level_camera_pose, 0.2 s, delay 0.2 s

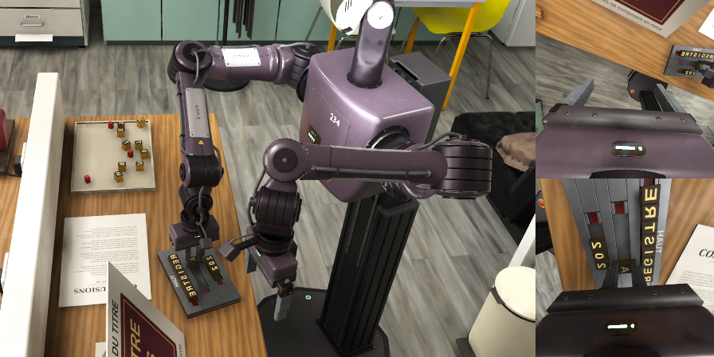R -66 1175 1070, 0 100 0, -89 0 -45, 21. L 86 903 763, 0 100 0, -46 0 89, 110. Base. Camera 2029, 6 64 77, 99 -10 0
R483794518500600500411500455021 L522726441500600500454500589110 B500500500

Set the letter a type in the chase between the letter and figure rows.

R483795518500600500411500455000
